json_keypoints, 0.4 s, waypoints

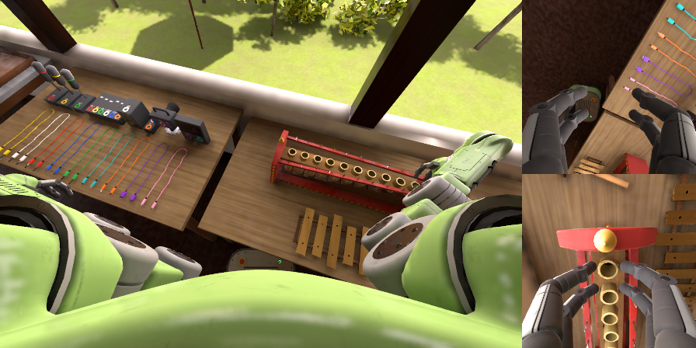R 412 -657 222, 0 -2 -100, -95 33 -1, 33, tips 19 -25 146, 18 24 146, -18 24 146, -18 -24 146. L 260 598 388, 0 0 -100, 99 15 0, 64, tips 18 40 147, 18 -39 146, -18 -39 146, -18 40 146. Base. Head 0 63. Camera 96 -1 924, 45 0 -89, 0 -100 0
{"right": {"points": [412.4, -654.7, 341.9, 437.5, -665.5, 222.1, 387.5, -648.2, 221.8], "thumb": [19.1, -24.8, 146.4], "index": [18.4, 24.2, 146.0], "middle": [-18.4, 23.7, 146.4], "ring": [-18.4, -24.0, 145.8]}, "left": {"points": [260.1, 597.7, 507.6, 301.5, 604.4, 387.6, 218.5, 592.1, 387.6], "thumb": [18.4, 40.5, 146.6], "index": [18.4, -39.5, 146.5], "middle": [-18.4, -39.5, 146.5], "ring": [-18.4, 39.6, 146.5]}, "base": [0.0, 0.0, 0.000], "head": [0.000, 1.099]}

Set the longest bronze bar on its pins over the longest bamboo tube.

{"right": {"points": [331.6, -599.8, 425.4, 359.3, -609.8, 305.4, 304.1, -590.7, 305.3], "thumb": [18.4, -27.2, 146.4], "index": [18.4, 26.9, 146.9], "middle": [-18.4, 27.5, 146.4], "ring": [-18.4, -26.7, 146.8]}, "left": {"points": [259.5, 598.9, 507.0, 301.0, 605.6, 387.0, 217.8, 593.3, 387.0], "thumb": [18.4, 40.9, 146.8], "index": [18.4, -39.5, 146.9], "middle": [-18.4, -39.5, 146.9], "ring": [-18.4, 39.6, 146.9]}}
